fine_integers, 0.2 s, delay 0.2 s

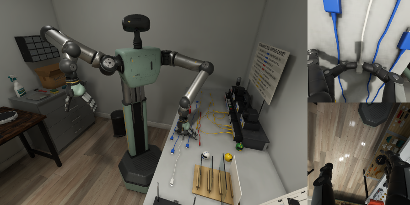R 270 -470 366, 0 0 -100, 42 91 0, 126, tips 0 -75 145, 23 74 147, 0 74 147, -23 74 147. L 422 168 2, -4 13 -99, -76 -65 -5, 10, tips 0 17 128, 23 -97 134, 0 -10 131, -23 -96 135. Base. Camera 1082 -473 764, -77 44 -46, 51 86 -2
26972,-46995,36599,-6792,-30621,-26,12610,0,-7532,14508,2303,7365,14673,0,7365,14673,-2303,7366,14673,42200,16763,200,-27641,12599,1350,996,0,1720,12804,2303,-9653,13435,0,-1046,13076,-2303,-9600,13487,0,0,0

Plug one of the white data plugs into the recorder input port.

26948,-46992,36613,-6793,-30623,-17,12610,0,-7528,14510,2303,7360,14675,0,7360,14675,-2303,7360,14675,42150,16726,3259,-27624,12580,1335,0,0,-580,11304,2303,-8953,13935,0,2354,10076,-2303,-8683,14038,2,9,1
